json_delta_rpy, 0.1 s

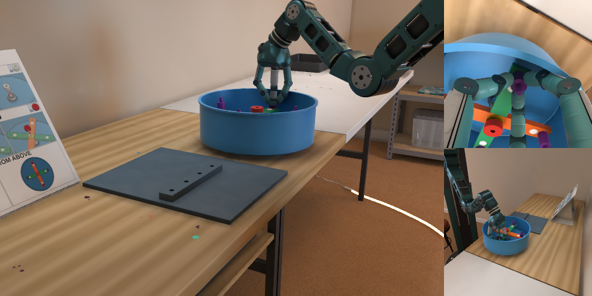R 559 227 98, 1 0 -100, -75 -67 -1, 16, tips 0 -15 151, 15 9 152, -14 8 151. Base. Camera -633 684 370, 92 -24 -31, -25 -97 1

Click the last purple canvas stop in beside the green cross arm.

{"arm": {"position": {"x": -0.8, "y": 0.1, "z": 0.8}, "grip": 0.00}}
